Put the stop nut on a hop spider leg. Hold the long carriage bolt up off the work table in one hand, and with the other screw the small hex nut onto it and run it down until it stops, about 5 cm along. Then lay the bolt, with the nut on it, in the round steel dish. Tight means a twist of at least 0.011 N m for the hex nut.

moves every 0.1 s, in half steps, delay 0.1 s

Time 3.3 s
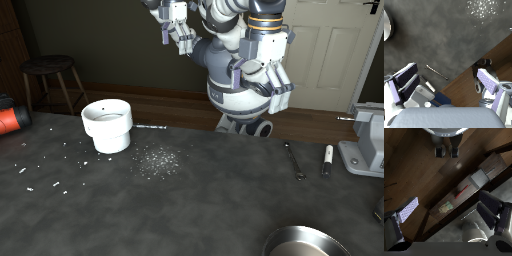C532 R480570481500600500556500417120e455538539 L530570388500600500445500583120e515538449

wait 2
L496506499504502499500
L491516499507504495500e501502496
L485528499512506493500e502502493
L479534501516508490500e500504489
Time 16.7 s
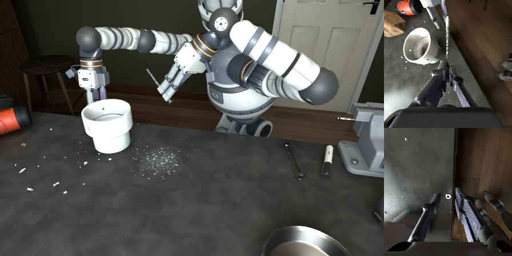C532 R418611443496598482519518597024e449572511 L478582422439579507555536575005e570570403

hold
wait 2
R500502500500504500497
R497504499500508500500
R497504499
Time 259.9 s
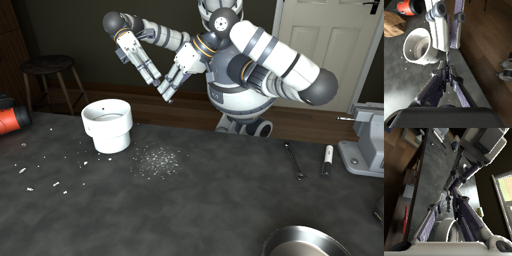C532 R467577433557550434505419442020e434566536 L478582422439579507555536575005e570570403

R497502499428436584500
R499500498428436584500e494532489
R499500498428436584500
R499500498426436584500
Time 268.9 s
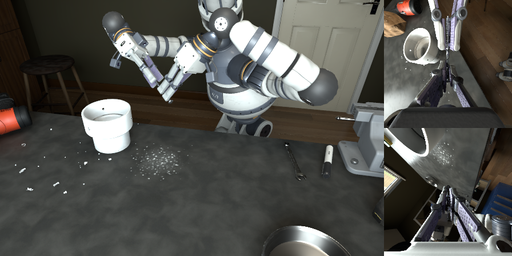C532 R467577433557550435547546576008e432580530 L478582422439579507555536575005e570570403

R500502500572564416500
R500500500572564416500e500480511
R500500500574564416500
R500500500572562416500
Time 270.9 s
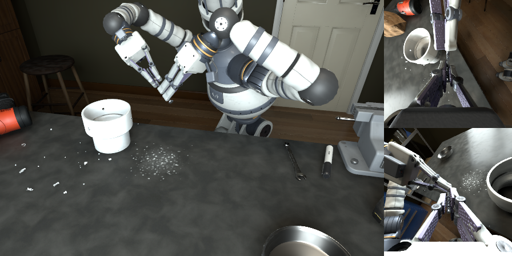C532 R468577433557549434425564482013e442552538 L478582422439579507555536575005e570570403

R500500500503504497500
hold
hold
hold
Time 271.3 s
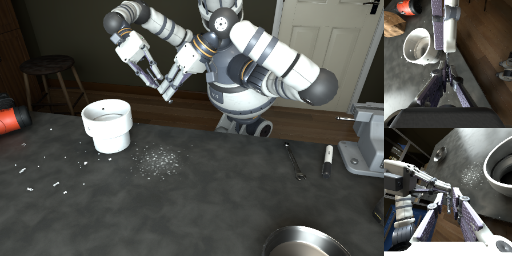C532 R468577433556549434427567488020e442551538 L478582422439579507555536575005e570570403

hold
R501502502472474534500
R501502502446450567500
R501500502430438583500
R500500500428436584500
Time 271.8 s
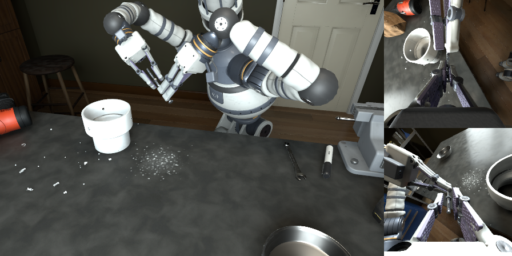C532 R468577433556550434417538458020e440554538 L478582422439579507555536575005e570570403

R500502500428436582500
R498502501428436584500
R498500501428438584500e482536496
R500500500428436584500
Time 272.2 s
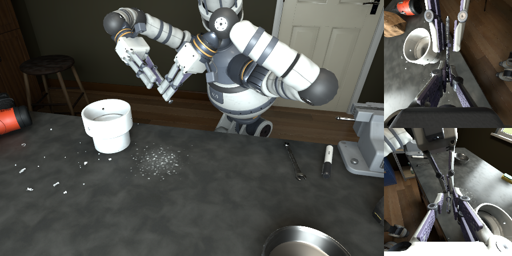C532 R468577433556550434445463425020e436560537 L478582422439579507555536575005e570570403

R500502500428436584500
R499500498428436584500
R498500501428436582500e489532493
R500500500428436582500
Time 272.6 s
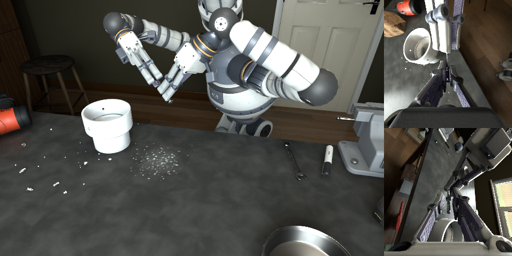C532 R468577433557550434514416448020e434567536 L478582422439579507555536575005e570570403

R499500498428438584500e492532490
R499500498428438584500
R499500498428436584500
R499500498428436584500e497530486 Le500500500
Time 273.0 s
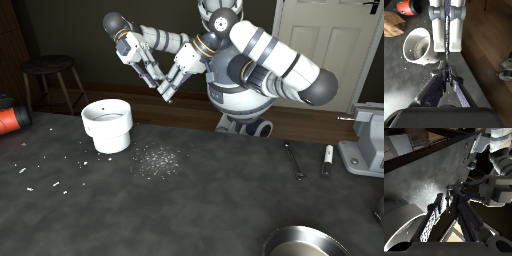C532 R467577433557550434572431510020e432573534 L478582422439579507555536575005e570570403

R500500500428436584500
R500500500428436584500
R500498500426436584500
R502500499426436584500e501526485
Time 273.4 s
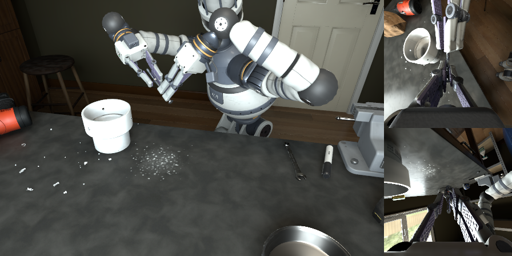C532 R467577433557550435576497564020e432577531 L478582422439579507555536575005e570570403

R502498499428438582500
R502500499428438584500
R500500500426436584500
R500500500428436584500e503520486
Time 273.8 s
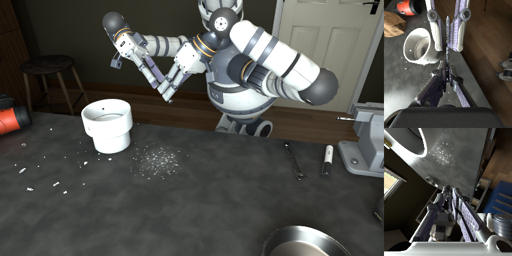C532 R467577433557550434524566571020e432582529 L478582422439579507555536575005e570570403

R500500500428438584500
R502500499428438584480
R503500501428436584500e504514488
R500500500437444572500
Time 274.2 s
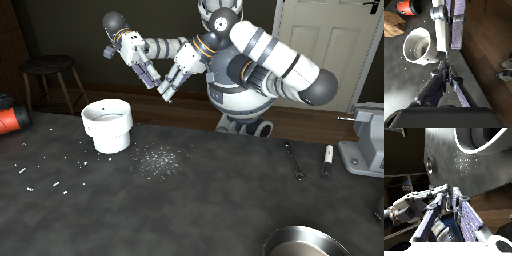C532 R468577433556550434462586533020e433584528 L478582422439579507555536575005e570570403

R500500500483486519500
R500500500536532459500e499494503
R500500500564556425500
R499500498572564416500
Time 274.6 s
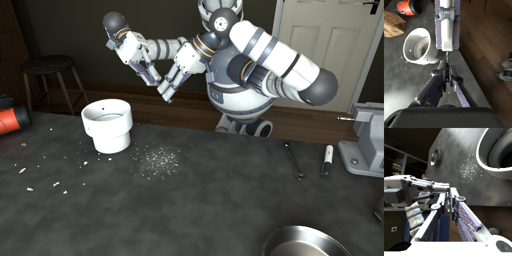C532 R468577433557550434452585524009e433585527 L478582422439579507556536575005e570570403

R499500498572564416500e497484510
R500500500574564416500
R500500500574564416500
R498500501574564416500e499482509
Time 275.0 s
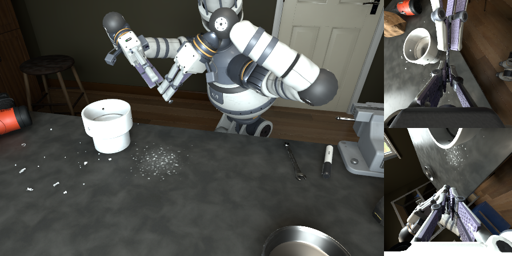C532 R468577433557550434513573567008e432582529 L478582422439579507555536575005e570570403

R500500500574564416500
R500502500572564416500
R500502500572564416500
R500500500572564416500e500478511
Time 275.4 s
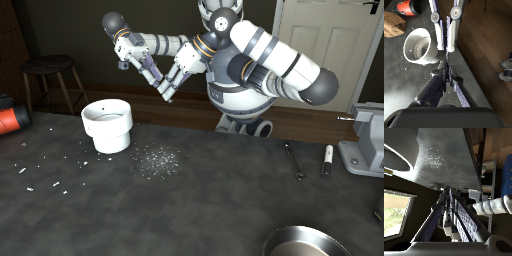C532 R467577433557549434576500565008e432577532 L478582422439579507556536575005e570570403

R500500500574564416500
R500500500572562416500
R501498502572562416500e502478512
R501500502572564418500
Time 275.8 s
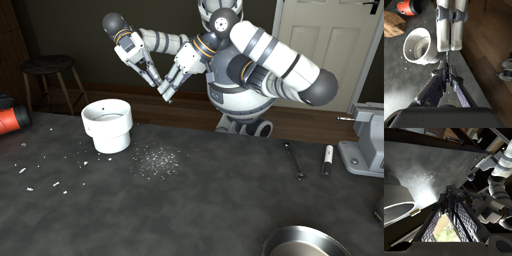C532 R467577433557549434572432512008e432572534 L478582422439579507555536575005e570570403

R500500500572564418500
R500500500572564416500
R500500500573564414500e508472510
R501500502574564416500
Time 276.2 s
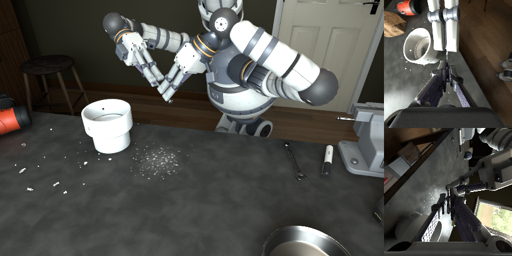C532 R468577433557550434516415450008e434566536 L478582422439579507555536575005e570570403

R502500499572564416500
R502498499572564418500e513470506
R502498499574564416500
R500498500572562416500
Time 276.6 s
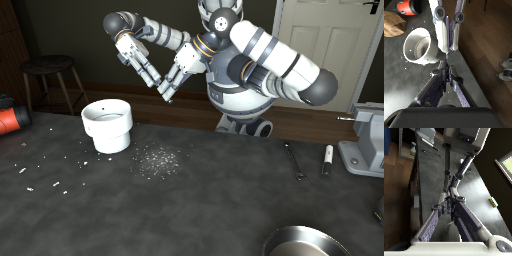C532 R468577433557550434447461425008e436560537 L478582422439579507555536575005e570570403

R500498500572564416500
R500500500574564418512
R502500499572564418500e520470501
R499500498567560422500
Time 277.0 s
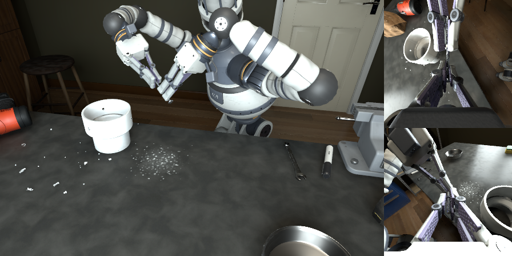C532 R468577433557550435418536456008e440553538 L478582422439579507555536575005e570570403

R500498500545540449500
hold
R500500500
hold
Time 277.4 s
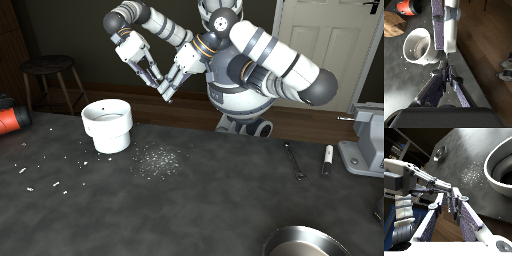C532 R468577433557550434427567488020e442551538 L478582422439579507555536575005e570570403

hold
hold
hold
R502500499471476532500
R502500499444450563500
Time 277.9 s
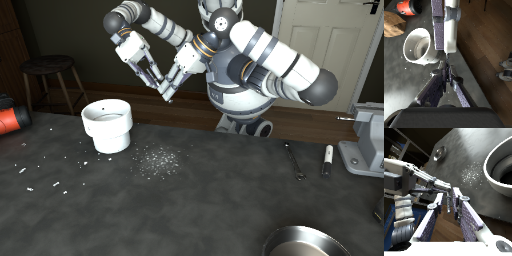C532 R468577433556550434423560480020e442552538 L478582422439579507555536575005e570570403

R500502500430438581500
R498502501428436584500e476536498
R499500503428436584500
R498500501428436582500
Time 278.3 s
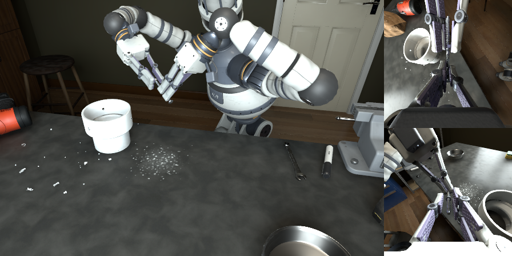C532 R468577433557550435428491431020e437558537 L478582422439579507555536575005e570570403

R500502500428436582500
R500502500426436584500e484536491
R500500500428438584500
R497500499426436584500
